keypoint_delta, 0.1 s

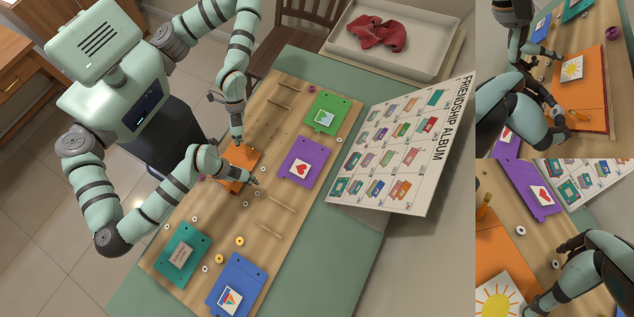R -72 713 199, 0 100 0, 96 0 -27, 60, tips 13 -11 103, 13 87 104, 5 37 66. L -85 688 343, 0 100 0, -11 0 99, 6, tips 15 -26 90, 15 -51 92, 5 -38 52. Base. Camera 1551, -12 93 36, 99 13 0

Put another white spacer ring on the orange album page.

R502498499504499498494499501t500505501i500495501m500500496 L498501500500501494499501506t500495498i501505497m500500501 B500500500
